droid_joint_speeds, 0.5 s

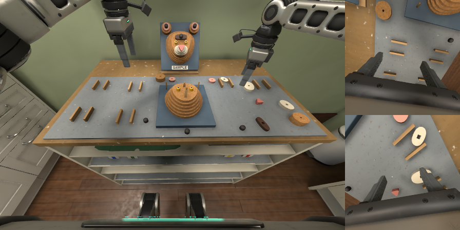R joints 106 40 -108 66 104 -88 -41, 553 -302 80, 0 0 -100, 90 -43 0, 79. L joints 99 22 -79 58 90 -107 -52, 560 160 160, 0 0 -100, -100 0 0, 90. Torso joints 342. Base. Head 0 50. Camera 117 0 351, 64 0 -77, 0 -100 0

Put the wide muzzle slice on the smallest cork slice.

[-0.17, -0.05, 0.04, -0.54, -0.03, 0.02, -0.76, 0.29, 0.00, 0.00, 0.00, 0.00, 0.00, 0.00, 0.00, 0.19, 0.000, 0.000, 0.000, 0.000, 0.00, 0.00]
